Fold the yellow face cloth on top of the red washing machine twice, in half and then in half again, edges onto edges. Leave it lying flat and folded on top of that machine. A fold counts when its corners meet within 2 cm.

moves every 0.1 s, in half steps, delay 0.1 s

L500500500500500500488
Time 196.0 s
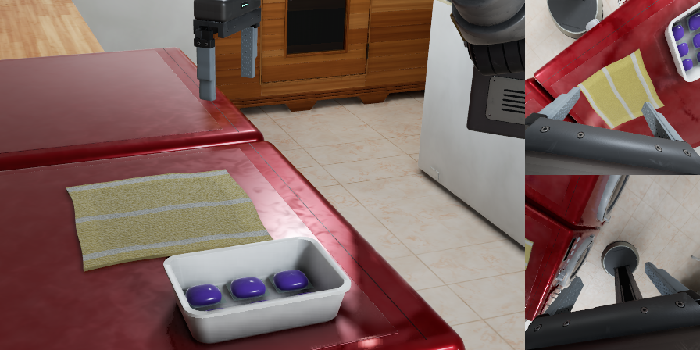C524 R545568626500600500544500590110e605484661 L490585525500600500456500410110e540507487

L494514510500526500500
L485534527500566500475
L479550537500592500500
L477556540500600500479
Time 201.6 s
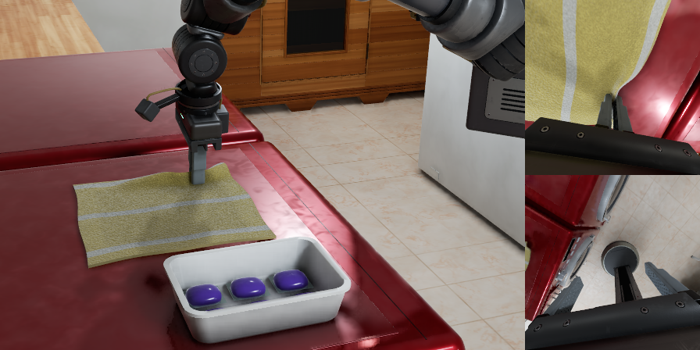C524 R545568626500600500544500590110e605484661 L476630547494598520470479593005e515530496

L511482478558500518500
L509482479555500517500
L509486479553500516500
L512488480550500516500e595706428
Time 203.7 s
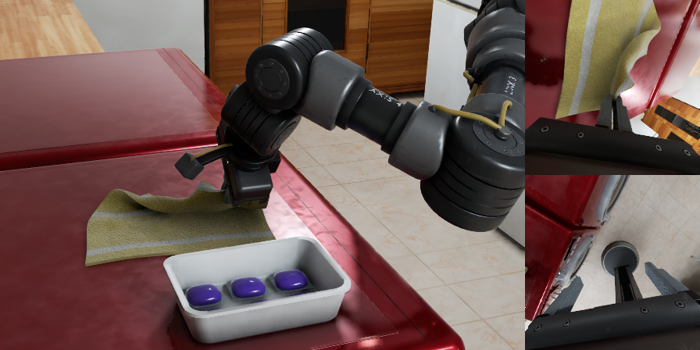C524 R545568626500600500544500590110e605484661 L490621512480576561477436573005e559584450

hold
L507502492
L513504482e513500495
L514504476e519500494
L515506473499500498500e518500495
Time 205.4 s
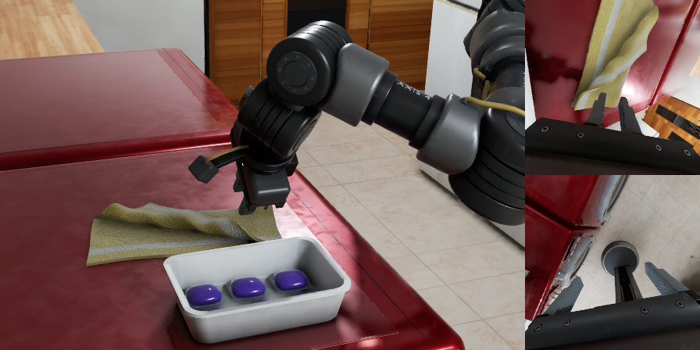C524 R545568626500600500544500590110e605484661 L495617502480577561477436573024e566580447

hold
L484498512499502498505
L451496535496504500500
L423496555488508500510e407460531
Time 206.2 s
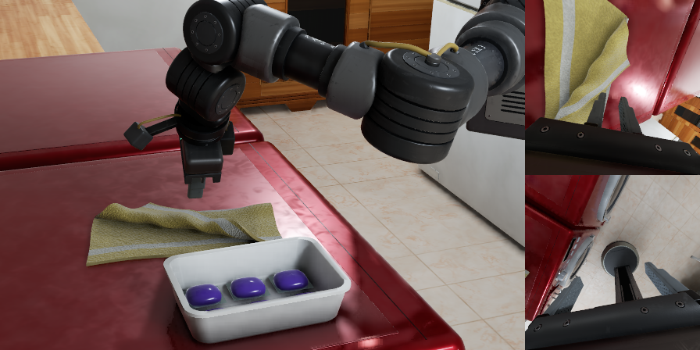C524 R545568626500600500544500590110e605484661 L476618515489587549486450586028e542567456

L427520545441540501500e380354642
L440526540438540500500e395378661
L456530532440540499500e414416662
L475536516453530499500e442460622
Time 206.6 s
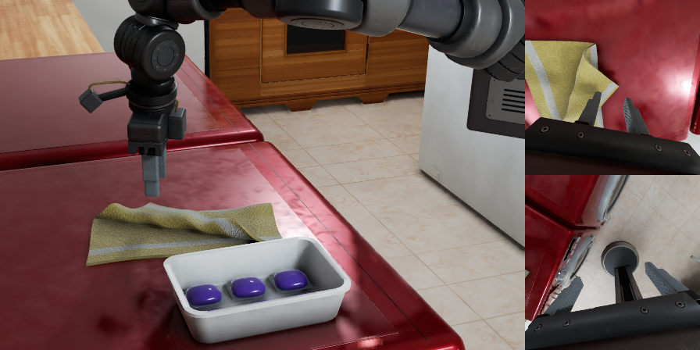C524 R545568626500600500544500590110e605484661 L462623525499599511513489599040e518540484

L491540505477516499500
L501538497
L503528496
L500516500501500502500
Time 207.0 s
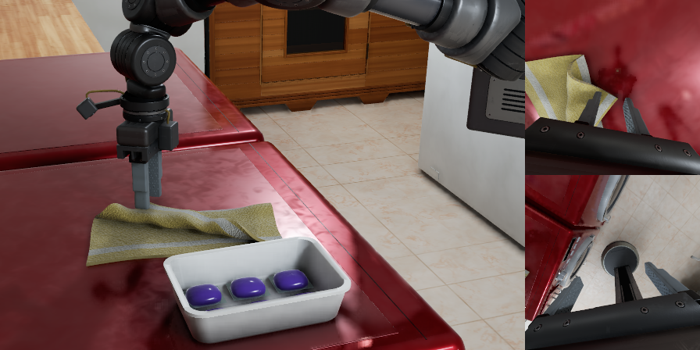C524 R545568625500600500544500590110e605484661 L460631526500600495523505597040e509537500

L501506502
L500504500500500500492
L498506497500500500500
L498506492498500501483
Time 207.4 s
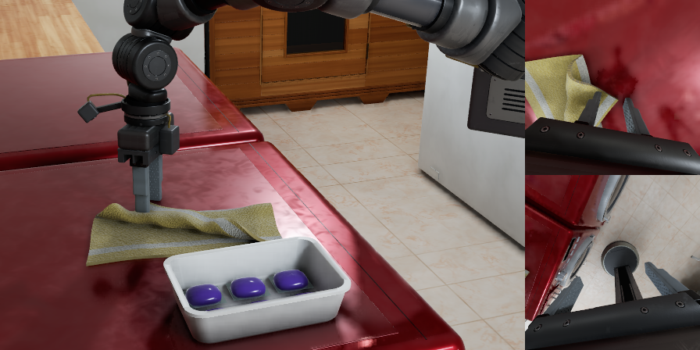C524 R545568626500600500544500590110e605484661 L460632526499600495523506597040e509538500

L499504489498500501500
L500504491497500499490
L498504492496500500490
L498504492496500500493
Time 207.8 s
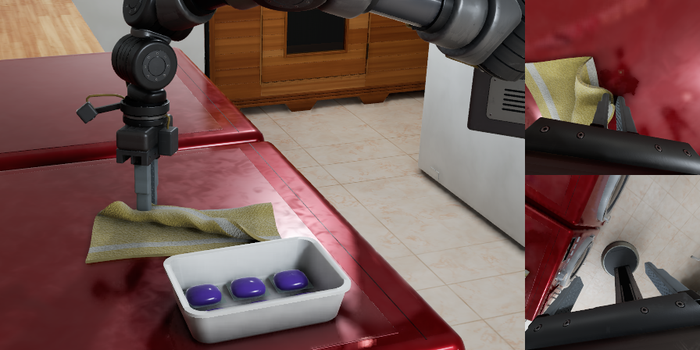C524 R545568626500600500544500590110e605484661 L459632524498600492523509597013e509537501

L500504491498500501493
L501506493
hold
hold
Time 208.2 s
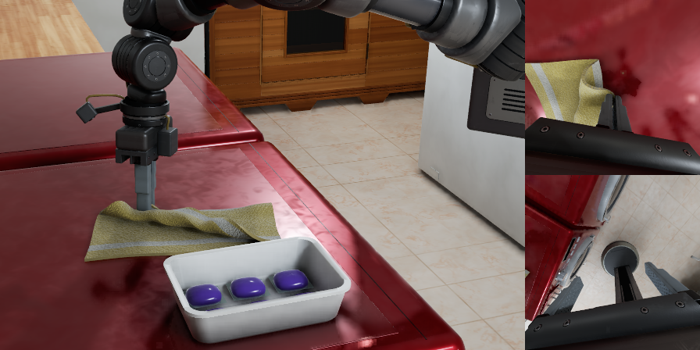C524 R545568626500600500544500590110e605484661 L459632523498600491524510597003e509537501

hold
L498488492521498497500
L497474486544498496500
L496466481557500496500
L497468479557502496500
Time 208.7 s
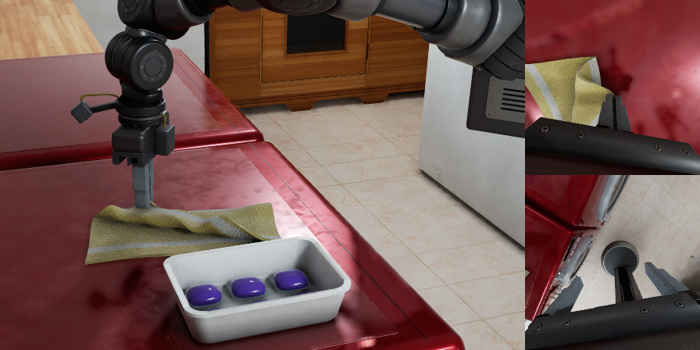C524 R545568626500600500544500590110e605484661 L458628521499599510523490597003e515540489

L495470480555502497500
L495474480554504498500
L495476480555504497500
L493478472551504497500
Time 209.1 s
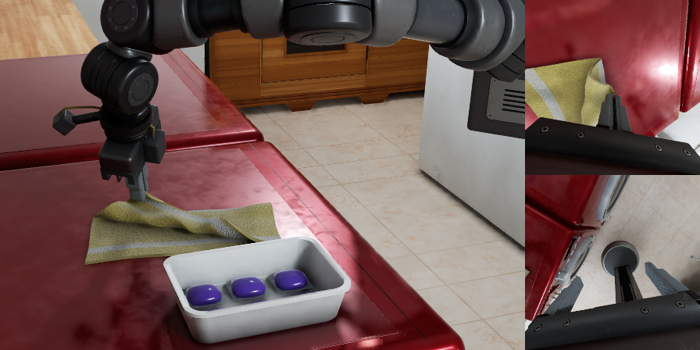C524 R545568626500600500544500590110e605484661 L458623517502590544524457587003e519545480

L489478456535504506500
L487478443517502514500
L487486436507500517500
L487500436503500517500
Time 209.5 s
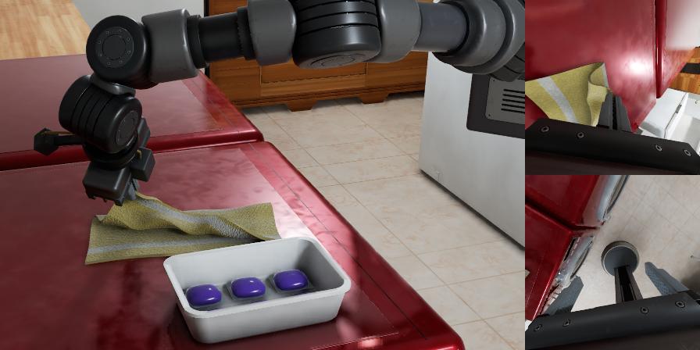C524 R545568625500600500544500590110e605484661 L455618507500575566529437572003e522549476

L486520439
L486532446
L491526468500500500500
hold
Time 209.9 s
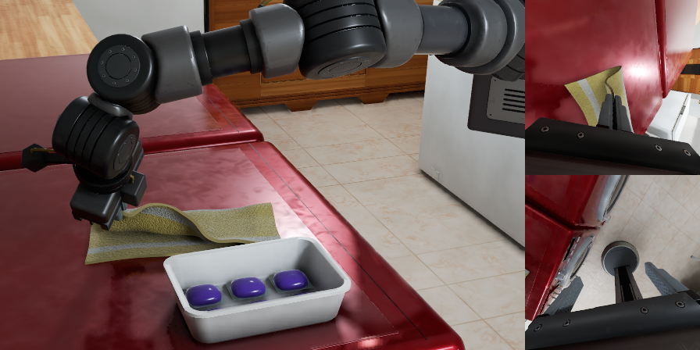C524 R545568626500600500544500590110e605484661 L453621496496574567533438571003e520552476

L500498500
hold
hold
hold
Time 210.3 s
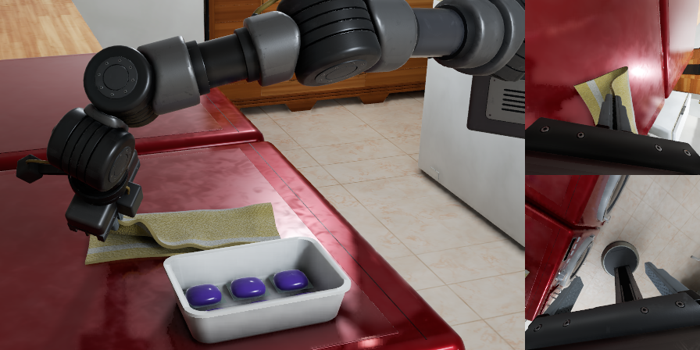C524 R545568626500600500544500590110e605484661 L452622494495574567533438571003e520553477

L493510492
L488518484
L488522479e495518503
L489518481499500503511
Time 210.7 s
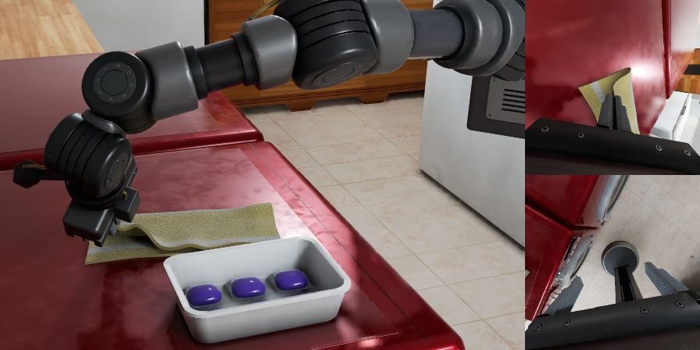C524 R545568626500600500544500590110e605484661 L451624492496574567533438571003e518555478

L495508487
L498498497501500502520
L502492499500500500500
L503488496
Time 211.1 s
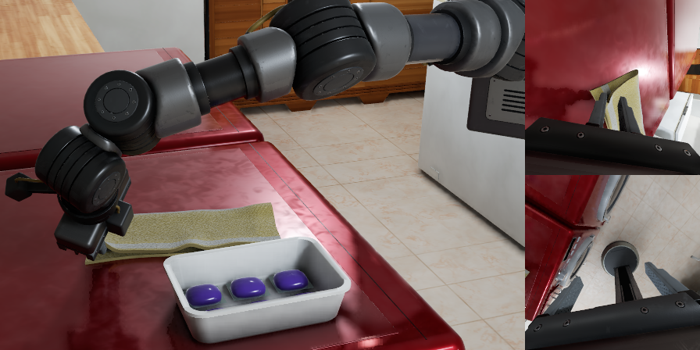C524 R545568626500600500544500590110e605484661 L450626490495574567534438571024e518557478

L503480489
L503472480
L502454471
L502442467
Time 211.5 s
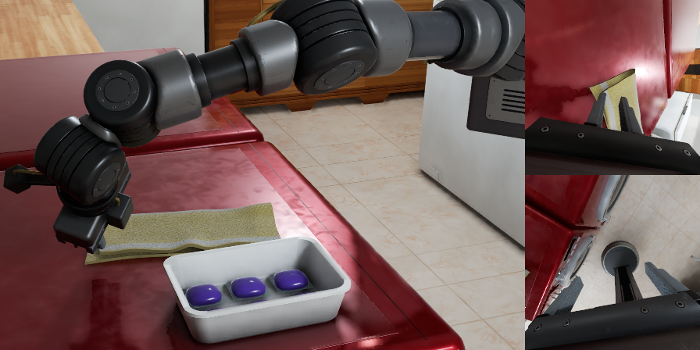C524 R545568626500600500544500590110e605484661 L450621487495574567534438571024e518554478

L502458478
L503484494
hold
hold
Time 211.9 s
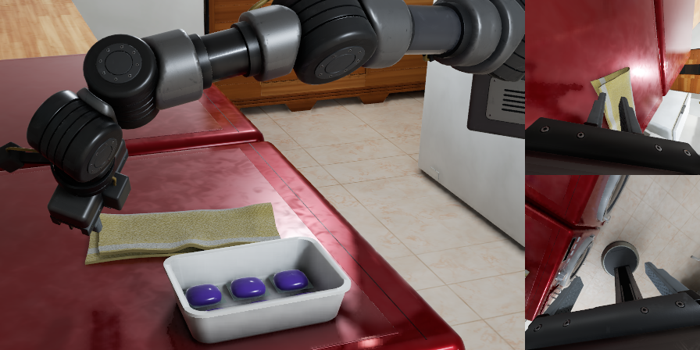C524 R545568626500600500544500590110e605484661 L450614483495574567534438571024e518552479

hold
L495508512474496494508
L492518523450492489517
L491522528438490487500
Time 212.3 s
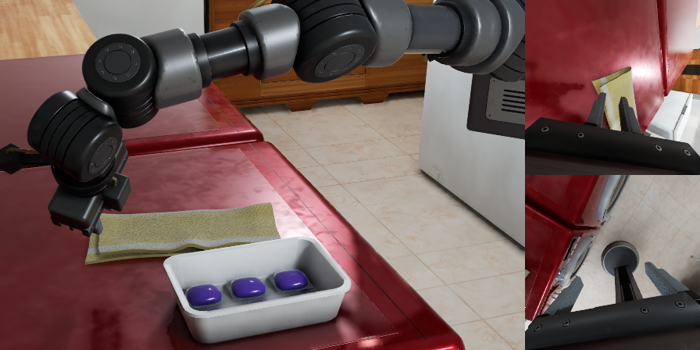C524 R545568625500600500544500590110e605484661 L450616483495578562532442575028e518550480

L494530526438490487500
L494540522443492488500
L494550515454494491500
L495546507475496496500
